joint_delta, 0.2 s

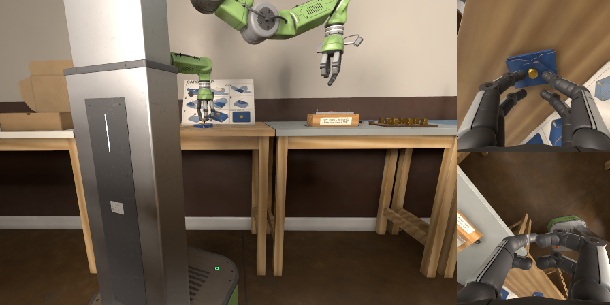R joints 47 -12 64 62 63 -152 -156, 365 -498 990, 0 0 -100, -99 14 0, 0, tips 1 0 147, 18 11 109, -18 11 109, -18 -11 108. L joints -18 -19 61 48 35 -110 -73, 454 77 844, 0 0 -100, 58 81 0, 25, tips 18 21 147, 18 -20 147, -18 -20 147, -18 20 147. Torso joints 804. Base. Camera -546 -490 909, 89 39 -21, 40 -92 -1

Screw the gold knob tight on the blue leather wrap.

R500500499500500500500500t500500500i500500500m500500500r500499500 L498505491497493510500499t500499500i500500500m500500500r500499500 B500500500
